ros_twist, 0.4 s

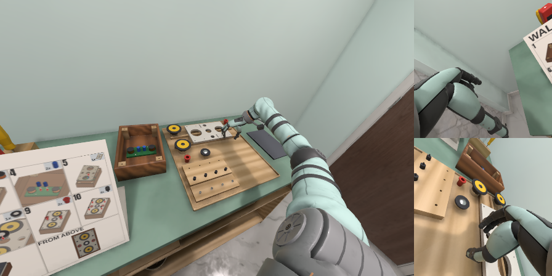R 485 -586 101, 1 1 -100, 75 66 1, 42, tips 13 12 104, 18 66 105, 3 67 105. L 480 451 317, 14 3 -99, -97 -20 -14, 61, tips 13 11 103, 13 -89 104, 5 -37 63. Base. Head -43 29. Camera 182 -63 527, 51 -60 -62, -66 -73 16

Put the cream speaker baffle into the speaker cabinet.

right_twist: {linear: {x: -0.010, y: -0.019, z: -0.021}, angular: {x: 0.00, y: -0.01, z: 0.05}}
right_gripper: {position: 0.042}
right_thumb: {thumb_x: 0.000, thumb_y: 0.000, thumb_z: 0.000}
right_index: {index_x: 0.000, index_y: 0.000, index_z: 0.000}
right_middle: {middle_x: 0.000, middle_y: 0.000, middle_z: 0.000}
left_twist: {linear: {x: 0.000, y: 0.000, z: 0.000}, angular: {x: 0.00, y: 0.00, z: 0.00}}
left_gripper: {position: 0.061}
left_thumb: {thumb_x: 0.000, thumb_y: 0.000, thumb_z: 0.000}
left_index: {index_x: 0.000, index_y: 0.000, index_z: 0.000}
left_middle: {middle_x: 0.000, middle_y: 0.000, middle_z: 0.000}
cmd_vel: {linear: {x: 0.000, y: 0.000}, angular: {z: 0.000}}
head: {pan: 0.00, tilt: 0.00}
